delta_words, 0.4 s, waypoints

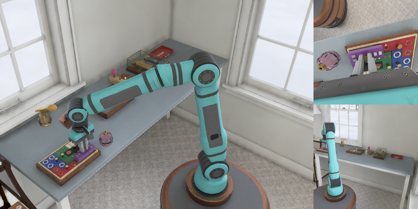R -314 1115 1107, 0 100 0, -61 0 -79, 13. Base. Camera 1956, 1 61 79, 100 -2 0

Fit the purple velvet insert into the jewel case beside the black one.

R right 2 away 1 close 13 B500500500
